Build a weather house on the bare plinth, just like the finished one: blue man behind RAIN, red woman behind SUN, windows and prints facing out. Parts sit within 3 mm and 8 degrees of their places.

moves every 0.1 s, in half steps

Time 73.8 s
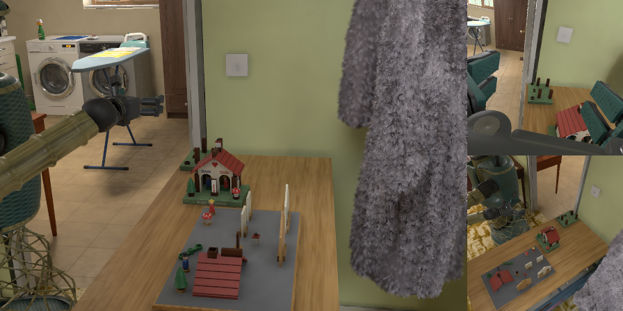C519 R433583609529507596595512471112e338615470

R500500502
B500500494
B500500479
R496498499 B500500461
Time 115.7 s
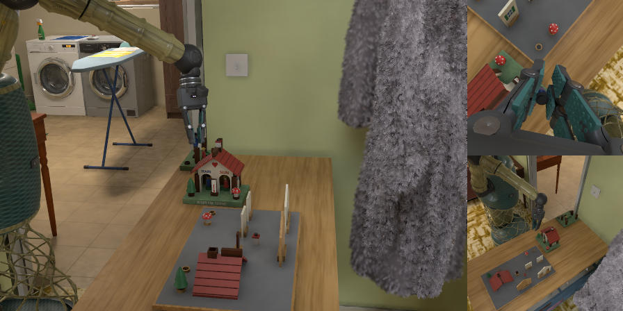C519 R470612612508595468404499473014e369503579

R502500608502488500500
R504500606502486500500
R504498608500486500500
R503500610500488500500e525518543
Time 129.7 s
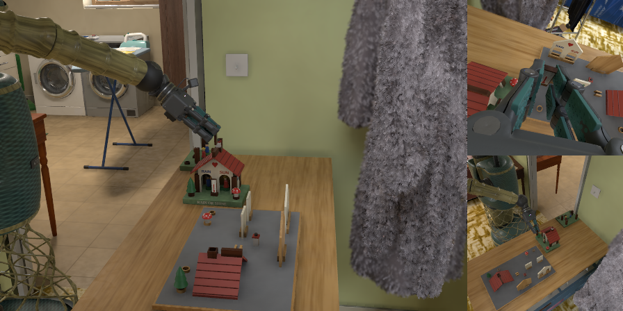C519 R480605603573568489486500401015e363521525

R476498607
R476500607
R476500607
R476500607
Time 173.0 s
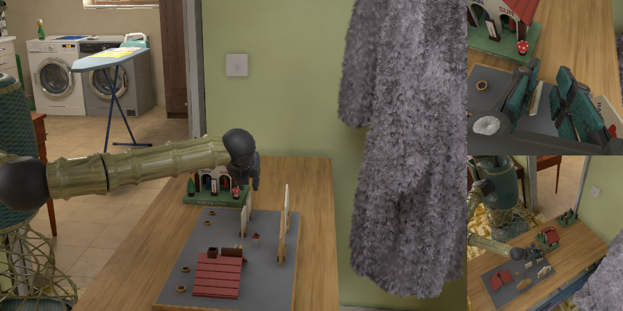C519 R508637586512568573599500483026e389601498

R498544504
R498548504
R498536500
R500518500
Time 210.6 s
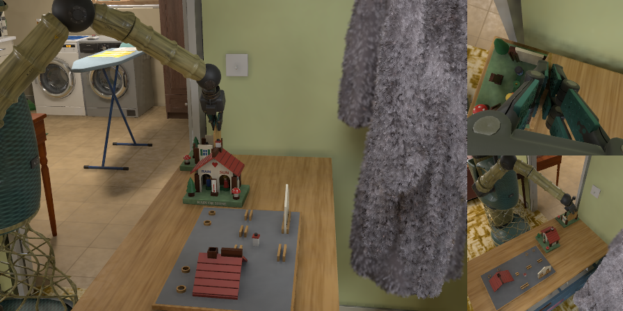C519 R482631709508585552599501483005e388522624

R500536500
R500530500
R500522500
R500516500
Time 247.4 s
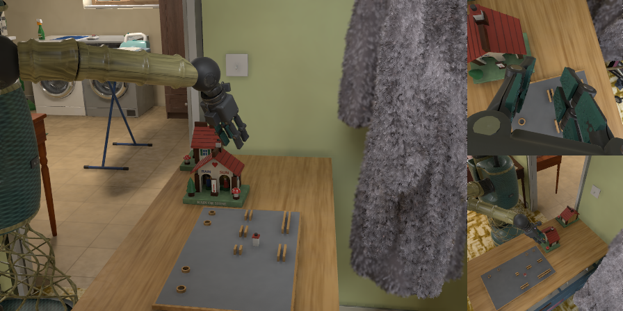C519 R498609594533585540576501436038e375539516

R517498436505536493500e464478488
R517498434505536491500e465474494
R518498431505536491500e468474498
R518500431505536493500
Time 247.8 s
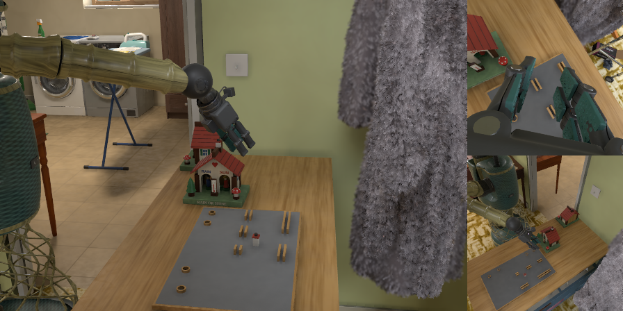C519 R503609579548581533556501417038e368535513

R520498431503536492500
R520498429503536492500
R518500427503536492500
R520508427501538492500e489454542
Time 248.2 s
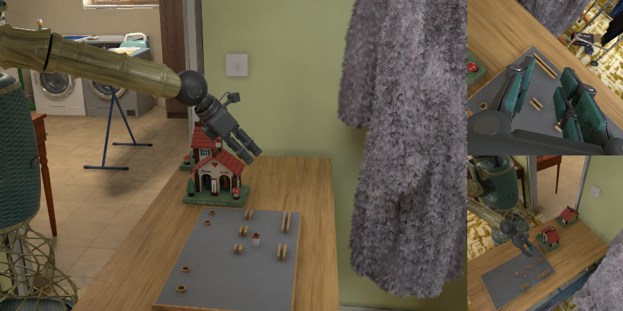C519 R507609563560577521532501405038e363529515

R520524431501538492500e501448560
R519538437501536490500e513448579
R516556444499536490500e530446605
R513568452499536492500e547452629
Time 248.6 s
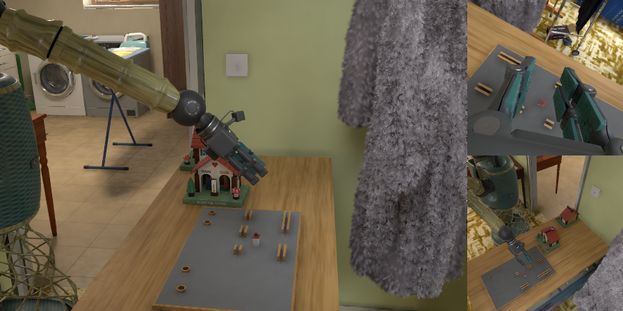C519 R511619549569573504505501400038e366519530

R507566471497530492500e554462637
R504556485497524494500e557472644
R501552492498520496500
R503554494498520496500
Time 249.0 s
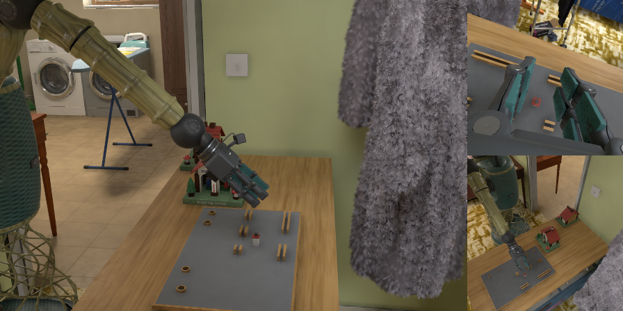C519 R512631545571570491487500401038e377513559

R504558496498520496500
R502558498498518496500
R500554500498512496500
R500544502498506498500
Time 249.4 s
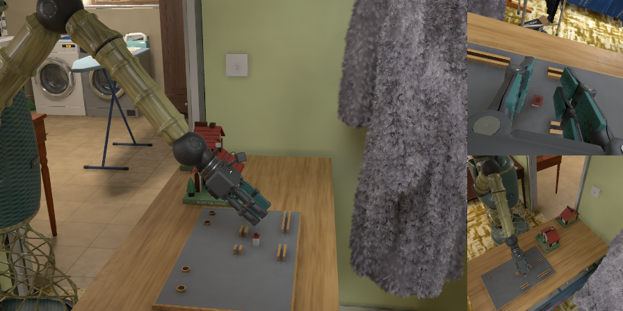C519 R512643544572568483477500403038e390519587

R500528500
hold
R498500500
hold
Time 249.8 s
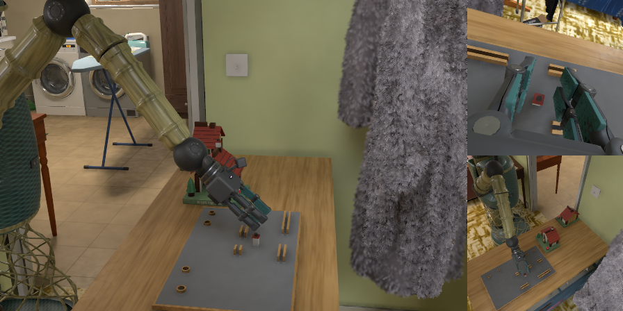C519 R512645544572567482476500403038e393522591

hold
hold
R498524498
R498546496
R500552498
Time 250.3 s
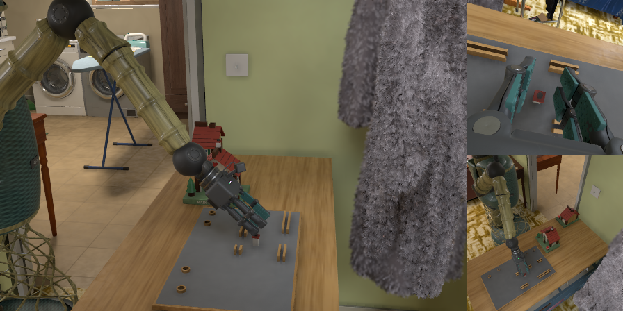C519 R512650544572568482476500403038e396525593

R500540500
R498520500
hold
hold
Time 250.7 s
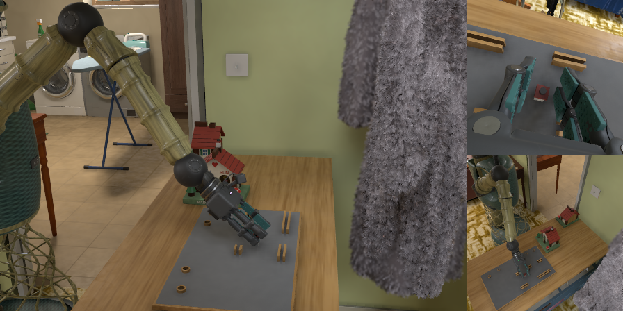C519 R512656544572567482476500403038e400529596

R498498500500502500479
hold
R500498502500500500500
hold
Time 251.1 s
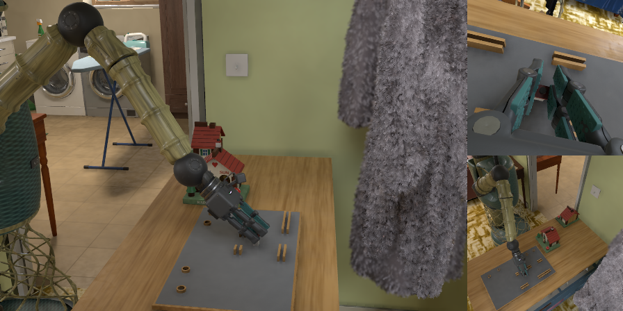C519 R512655544572567482476500403018e399529597

R500500500
R500500500500500500491
hold
R500498500
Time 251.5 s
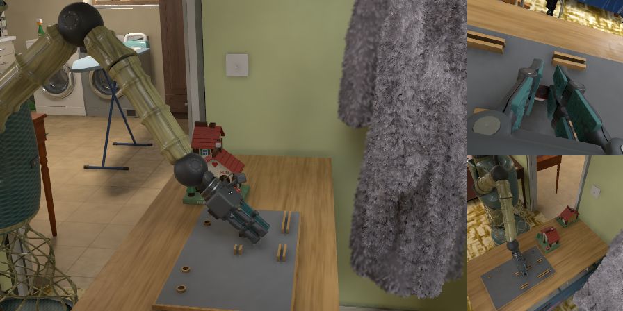C519 R512656544572568482476500403017e400529596

R500488502
R500474502
R498464500
R498464500
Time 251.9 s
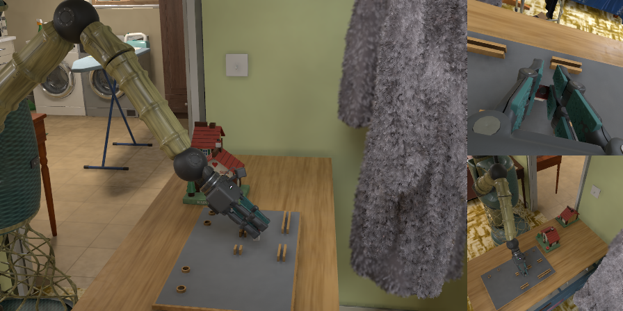C519 R512651544572567482476500403017e397525595

R500478500
hold
R500500500
hold
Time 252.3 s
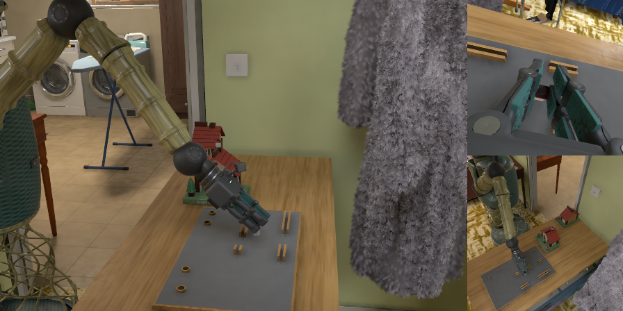C519 R512648544572568482476500403017e395523593

R500494500
R500476502500500502500
R498454502502498504500
R496426504503498506500
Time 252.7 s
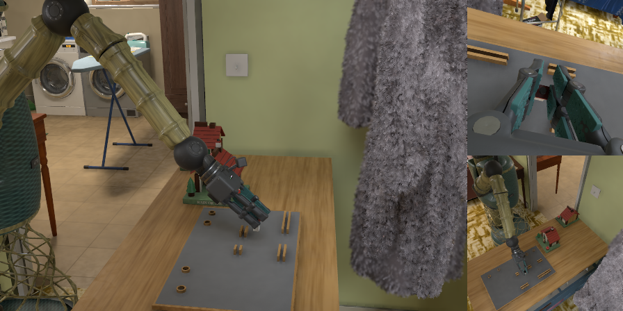C519 R512643544571569482476500403017e391520588

R495408507505498507500
R496398517505496509500
R495394525505496509500
R492398537505496509500
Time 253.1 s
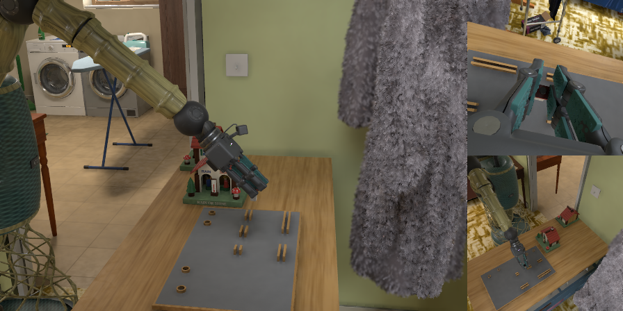C519 R511622547566573486478501403017e374510561

R488408556503496510500e447484444
R485428576503496508500e465480494
R482452593501496508500e480480522
R482478603501496508500e492482539
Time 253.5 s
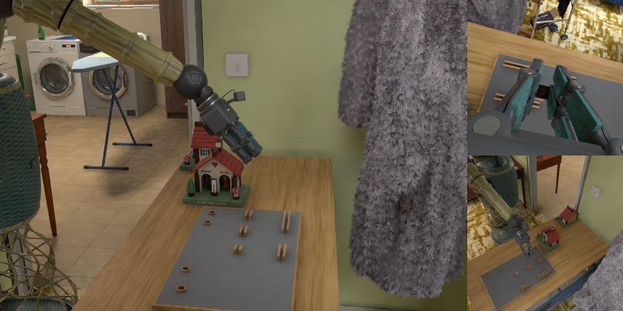C519 R508607563562578489481501402017e365506556

R480494607501496508500e500484550
R480500607501496508500e501484558
R478498607499498508500e501486560
R478500609499498506500e499488563
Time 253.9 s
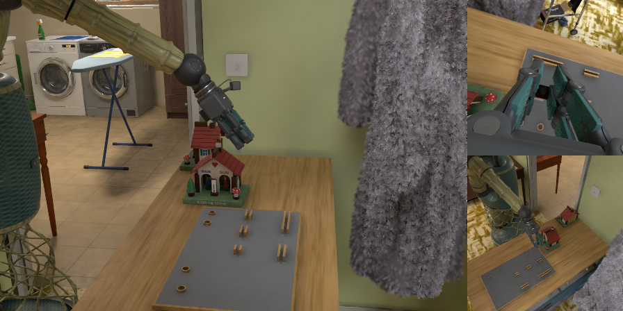C519 R503606586558581490483500402017e365502569

R478502607498496504500e498488567
R480500605498496502500
R478498607498498502500
R478498607498498500500
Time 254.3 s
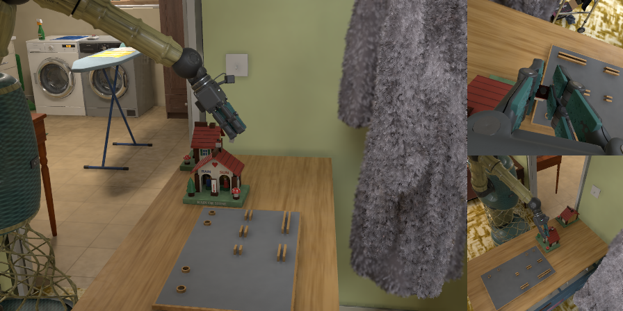C519 R498606609556582490484498401017e365500585

R478498607498498498500e490492584
R478500607498498498500e488494588
R478500607498498498500e489498584
R480500605498498496500e493502563
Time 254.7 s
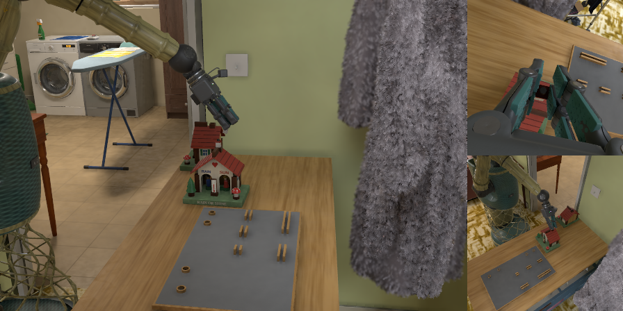C519 R494606632557581489485496401017e362499604

R480500605497498494500e492504557
R480498605499500494500e494506553
R478498607499500494500e499508544
R478498607499500492500e506510532
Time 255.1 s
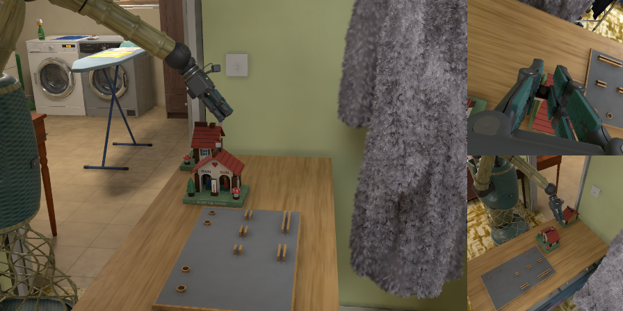C519 R489606655561578487486495401017e361500615

R480500605501500492500e514512520
R480500605501500492500e524516513
R480500605501500490500e531520508
R480500605503500490500e537524508
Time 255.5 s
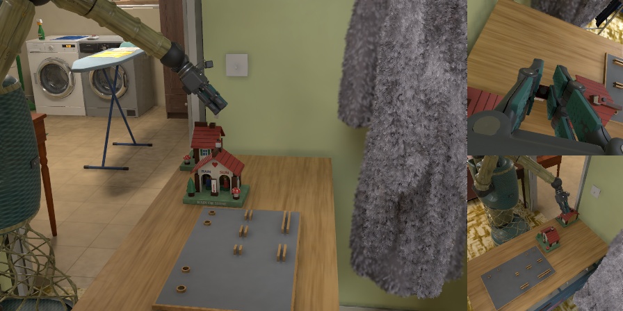C519 R484606678566574487485496401017e365503619

R480504605503500492500e543530509
R482510603503500492500e552536512
R483520599503500490500e543538527
R485534578503500492500e531534539
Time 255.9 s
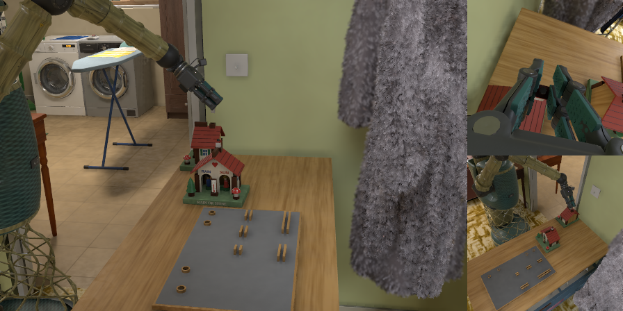C519 R480608701571570488484499401017e375511623

R488546556503500494500e533534528
R493546529e530528515
R499540506e517518510
R500522500500500500500
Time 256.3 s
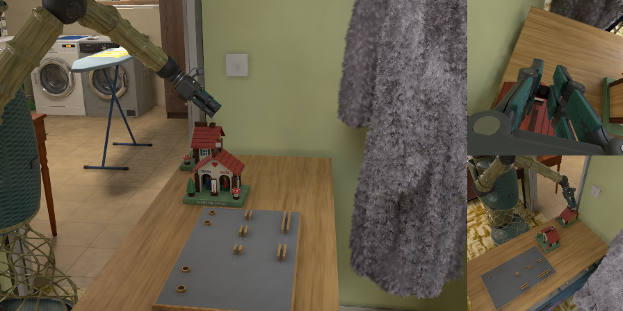C519 R479617708573568489484501401017e380516628

hold
hold
hold
hold
hold
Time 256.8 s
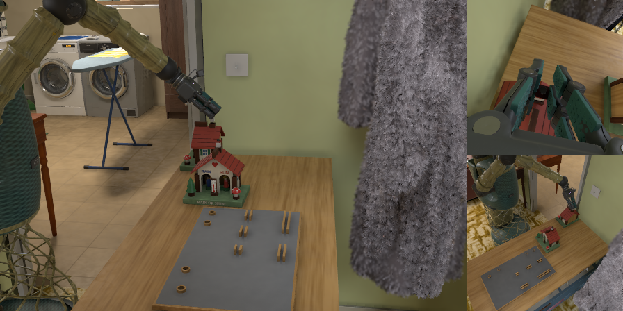C519 R479618708573568489484501401017e381517628

R500502498e507504493
R500506498e517510488
R500508498e520512486
R500510500e521512488
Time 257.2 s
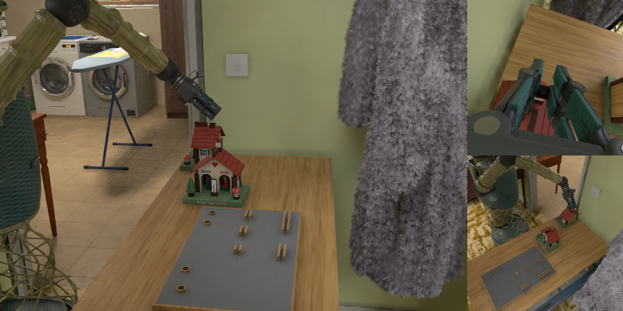C519 R479619708573568488484501401017e383518626

R500508502e513510494
R500506502e506506501
R500508500e502504504
R500506500e502502504
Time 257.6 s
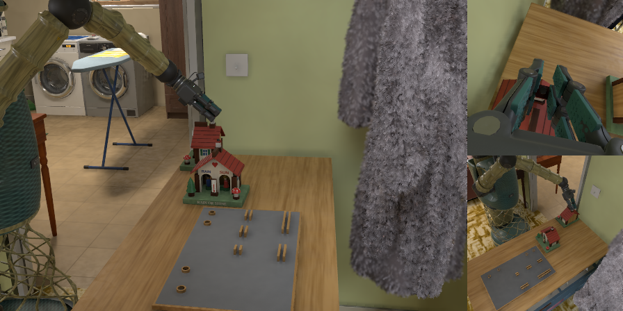C519 R479621708573568488484501401017e385520625

R498506500e502504502
R498506500e502504502
Re500502502
hold
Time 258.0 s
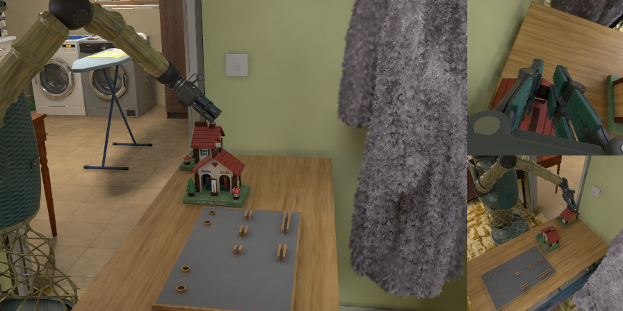C519 R479622708573568488484501401017e385520625

hold
R500500500500500500510
hold
hold
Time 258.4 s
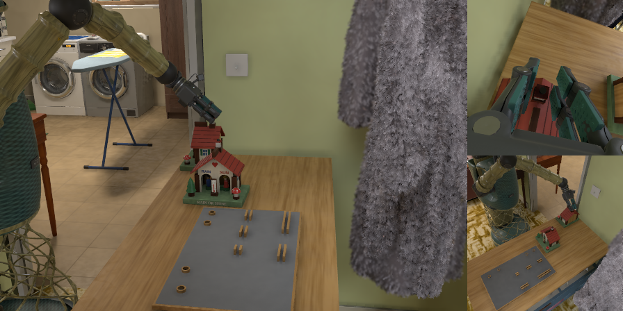C519 R479622708573568488484501401027e385520625

R500500500
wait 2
R500480500
R498460498
R485444490
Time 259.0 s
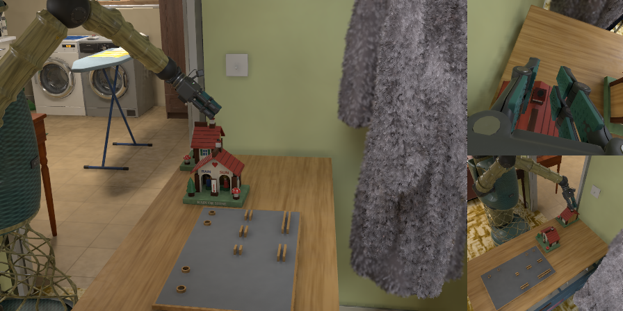C519 R478616708573568488484501401027e384519624

R467438480500500500540
R448444466500500500540
R432456455500502500540
R428464454500502500525
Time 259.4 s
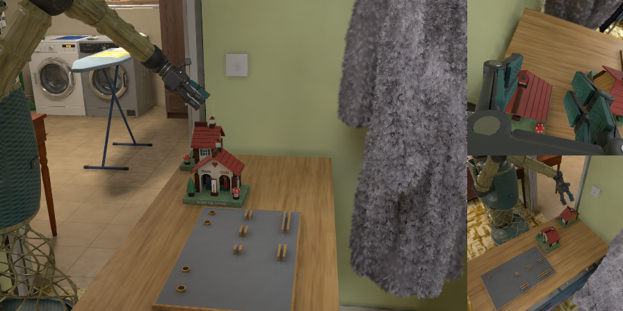C519 R466605700573567488483501401070e376509615

R430468456
R439478461
R448486466
R463498476
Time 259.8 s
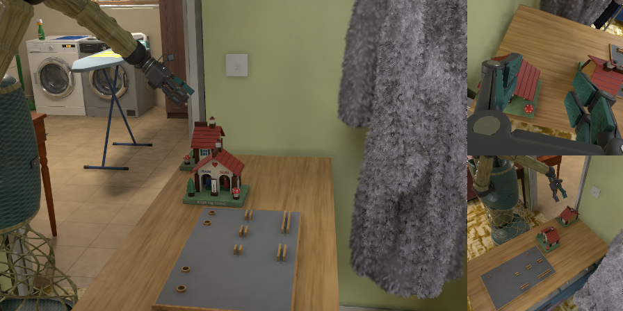C519 R454601692573567488483501401070e366501606

R476508485
R489508491
hold
R500498500
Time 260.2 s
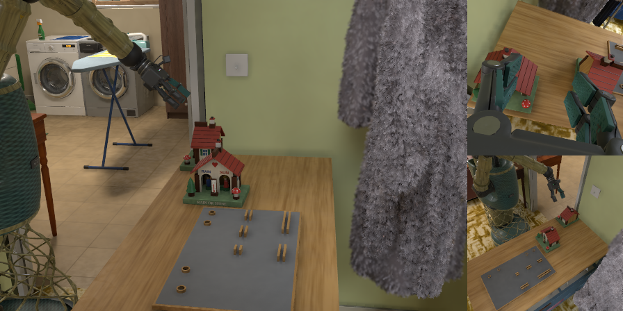C519 R452602690573567488483501401070e364500604

hold
hold
hold
hold
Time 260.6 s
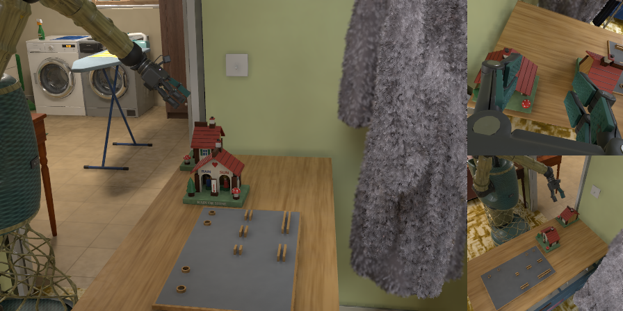C519 R452602690573567488483501401070e365500604

hold
hold
hold
hold
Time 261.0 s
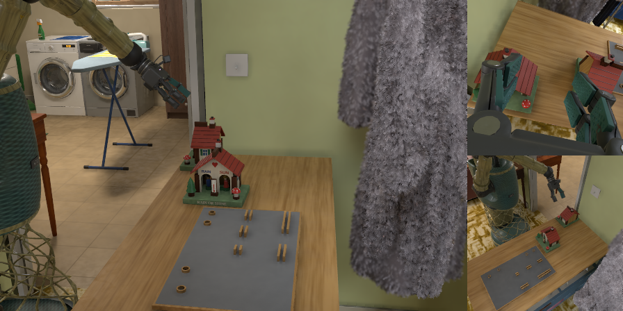C519 R452602690573567488483501401070e365500604

done
